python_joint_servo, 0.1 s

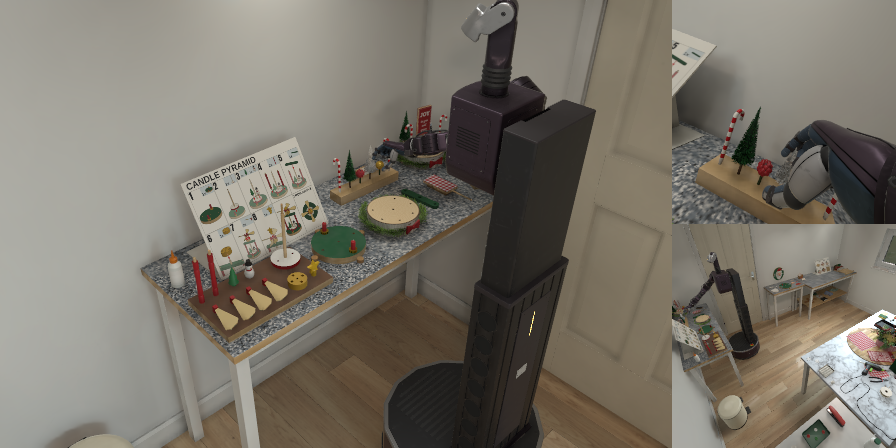R joints 30 46 -59 91 -8 -22 91, 563 -153 915, 39 39 -83, 91 -5 40, 27, tips 13 12 104, 13 67 105, 5 37 63, -8 33 56, -18 33 50. Torso joints 785. Base. Camera -744 1185 1949, 62 -54 -57, -66 -75 -1
arm.servo_j([0.531, 0.799, -1.023, 1.592, -0.135, -0.386, 1.582])
arm.gripper.move(0.027)
arm.move_thumb(0.013, 0.012, 0.104)
arm.move_index(0.013, 0.067, 0.105)
arm.move_middle(0.005, 0.037, 0.063)
arm.move_ring(-0.008, 0.033, 0.056)
arm.move_little(-0.018, 0.033, 0.050)
torso.move(0.785)
base.move(0.000, 0.000, 0.000)

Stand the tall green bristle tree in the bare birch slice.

arm.servo_j([0.446, 0.714, -0.894, 1.601, -0.188, -0.472, 1.667])
arm.move_middle(0.005, 0.036, 0.062)
arm.move_little(-0.017, 0.033, 0.050)
